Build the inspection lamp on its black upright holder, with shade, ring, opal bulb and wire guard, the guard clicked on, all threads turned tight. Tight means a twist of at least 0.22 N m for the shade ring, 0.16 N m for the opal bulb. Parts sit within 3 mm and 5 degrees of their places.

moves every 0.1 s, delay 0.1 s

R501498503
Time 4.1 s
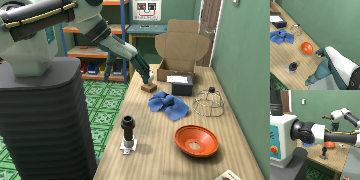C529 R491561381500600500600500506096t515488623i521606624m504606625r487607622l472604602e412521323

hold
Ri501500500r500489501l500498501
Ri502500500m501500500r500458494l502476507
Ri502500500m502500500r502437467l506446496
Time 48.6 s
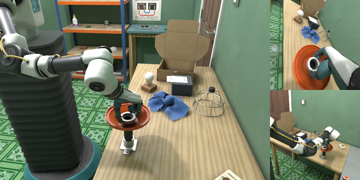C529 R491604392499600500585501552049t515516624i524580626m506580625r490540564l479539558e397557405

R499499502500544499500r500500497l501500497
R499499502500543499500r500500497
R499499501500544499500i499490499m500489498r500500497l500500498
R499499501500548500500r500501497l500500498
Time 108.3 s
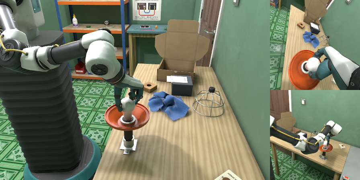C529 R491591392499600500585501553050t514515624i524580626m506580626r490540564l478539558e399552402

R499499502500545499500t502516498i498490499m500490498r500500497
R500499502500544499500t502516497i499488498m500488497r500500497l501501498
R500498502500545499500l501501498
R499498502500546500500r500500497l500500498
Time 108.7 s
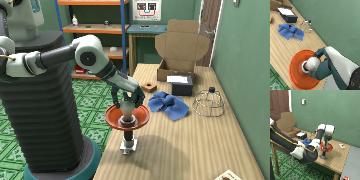C529 R491591392500600500600500501049t515515624i524579625m506579625r490540561l479540555e389558403

R499498501500549500500r500500497l500500498
R499498501499554500500
R499498501499557500500i498490499m500490498r500501498l500501498
R499498501499560500500
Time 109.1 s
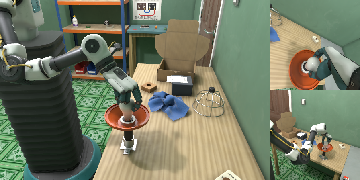C529 R491592392500600501573500432049t515515624i524578625m506578625r490540559l479540553e397569420

R499498501499554500500
R499498501499544500500t501518497m500491498r500501498l500501498
R498498501499528500500
R498497501499514500500
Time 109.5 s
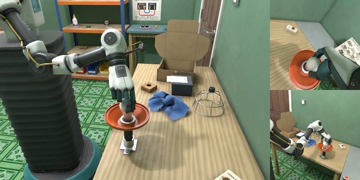C529 R491592392501600500516500401049t515515624i524578625m507578625r490541556l478542551e411569434

Rr499502499
hold
hold
Rt500510499i499495499m500495499
R499497501500496500500t500501500i500499500m500499500r500499500
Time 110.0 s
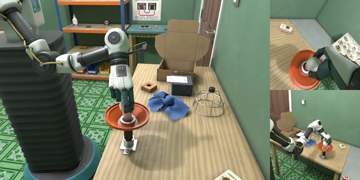C529 R491592392500600500515500401049t515514624i524578625m507578625r490543556l478542551e412568435

R499497501500476500500t500498500i500502500m500502500
R499497500500454500500t500496500i500504500m500504500
R498497500500442500500i500504500m500504500
R498498501500439500500
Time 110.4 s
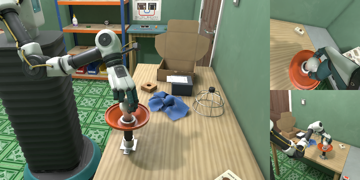C529 R491591391500600500564500423057t516511624i524582625m506582626r490542556l478542551e400570423

R499498502500441500500r500498502l500499503
R500498503500444500500r500499506
R500497502501448499500r500499505l501498506
R500497502501453499500l501499503
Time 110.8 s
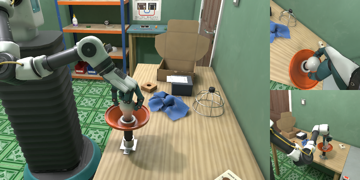C529 R491591392500600499600500502058t516510624i524583625m506583626r490540561l478540555e389560404

R500498501501455500500r500501504
R500498501501456500500l500500502
R500498500501456500500r500501503
R500498500500459500500r500500502
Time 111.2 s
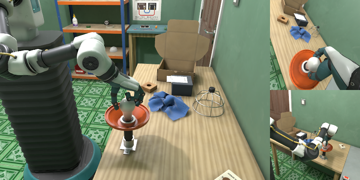C529 R491591391499600499584501555058t516510624i524583625m506583626r490541564l478540557e397552401

R500498502500464500500l500500502
R499498502500472500500t499510500i500490500m500490500r500499501l501499502
R499498502500485500500t499513500i500488500m500488500
R498499501500502500500t500512500i500489500m500489500
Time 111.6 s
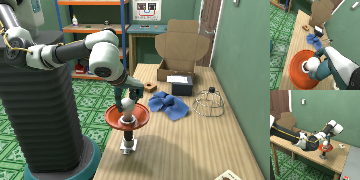C529 R491591392500600500556500583050t515513625i524578626m506578626r490540566l479539560e410548407

R498499500499524500500t500505500i499500500m500499499
R497500499499540500500t502513498i498498499m500497498r500500497l500500498
R497499500500545499500t502519497i498494499m499493497l501500497
R498499501500545499500t502517497i499491498m500491497r500500497
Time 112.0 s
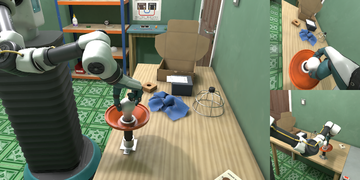C529 R491592391500600500591501542049t515516624i524580626m506580626r490540563l479539557e396553401

R500499502500544499500t502514498r500500497l501501497
R500499502500544499500m500490498r500500497
R500498502500546499500r500500497l500500498
R499498502500548499500t501515498r500500497l500500498
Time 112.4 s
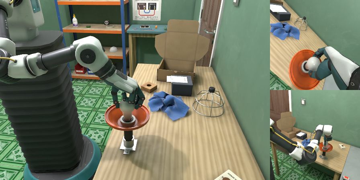C529 R491592392500600500599500487049t515516624i524579625m506579625r490540561l479540555e389560405

R499498501499552499500
R500498501499556500500r500501497l500501498
R500498501499559500500
R499498501499556500500
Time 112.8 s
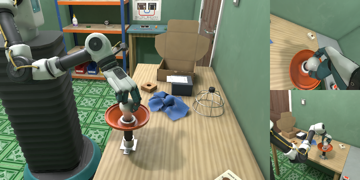C529 R491592392500600501560501420049t515515624i524579625m506579625r490541557l479540552e401570424

R499498501499546500500r500501499l500501499
R499498500499532500500t501510499i499494500m500494499
R498497500499516500500t500502500i500499500m500499500l500500501
R498496500499498500500t500499500i500502500m500502500r500499501l500499501
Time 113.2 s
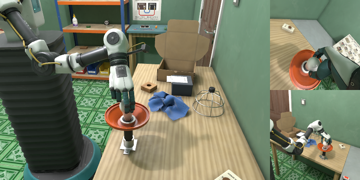C529 R491592392500600500515500401050t515514624i524579625m506579626r490542557l478541552e412568435

R498497500500472500500t500497500i500504500m500504500
R499497500500450500500t500497500i500504500m500504500
R498497500499440500500i500502500
R499497501500439500500
